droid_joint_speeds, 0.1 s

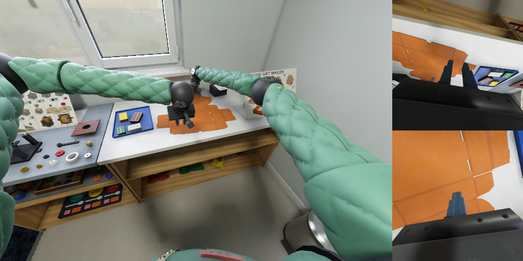R joints 88 12 -99 46 119 -86 27, 991 -3 844, -28 31 -91, -3 94 33, 0. L joints 102 34 -102 127 71 -87 105, 648 41 939, 40 10 -91, -19 98 2, 23. Torso joints 582. Base. Camera 149 -4 1346, 73 -4 -68, -6 -100 0

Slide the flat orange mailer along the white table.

[-0.01, 0.00, 0.00, 0.00, 0.00, 0.01, 0.00, 1.00, -0.19, -0.44, -0.16, 0.12, -0.50, -0.25, 0.79, 0.90, 0.008, 0.000, 0.000, 0.00]
